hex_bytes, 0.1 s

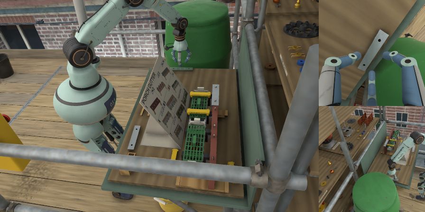R 52 799 1344, -1 100 -2, 19 3 98, 59, tips 0 -37 146, 33 19 147, -32 19 146. Base. Camera 879, -7 65 76, 99 11 0

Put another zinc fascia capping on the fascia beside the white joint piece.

8028058498037F77F095F800800800800800800800800800800800800
